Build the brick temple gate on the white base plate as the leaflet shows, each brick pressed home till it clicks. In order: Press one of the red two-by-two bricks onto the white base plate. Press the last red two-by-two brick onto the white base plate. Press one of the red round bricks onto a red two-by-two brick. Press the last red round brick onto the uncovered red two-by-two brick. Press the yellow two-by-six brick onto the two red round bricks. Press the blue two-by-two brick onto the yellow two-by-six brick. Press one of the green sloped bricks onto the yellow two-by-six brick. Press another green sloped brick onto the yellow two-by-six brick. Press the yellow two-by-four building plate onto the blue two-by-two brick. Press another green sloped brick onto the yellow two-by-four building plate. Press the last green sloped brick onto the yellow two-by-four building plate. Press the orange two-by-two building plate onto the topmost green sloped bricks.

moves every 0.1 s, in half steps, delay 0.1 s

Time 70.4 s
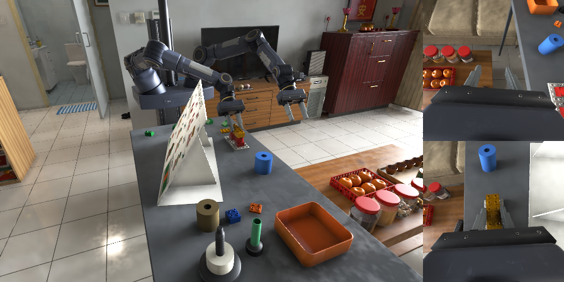C528 R524607473523569431405500469030e439535514 L587596476520567429404500473054e555530588

hold
R498534501
R498538501
R498540501
hold
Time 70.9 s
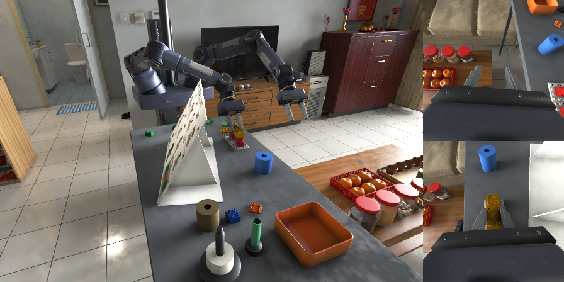C528 R524607473523568431405500469030e439535514 L587596476520567429404500473054e555530588

hold
R498520501
R498502501
R498492501
R497486502
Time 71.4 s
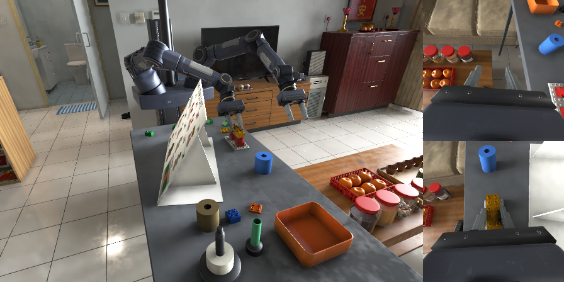C528 R524607473523568431405500469030e439534514 L588597476520568429404500473054e555531588

R497486502
R497492502
hold
hold
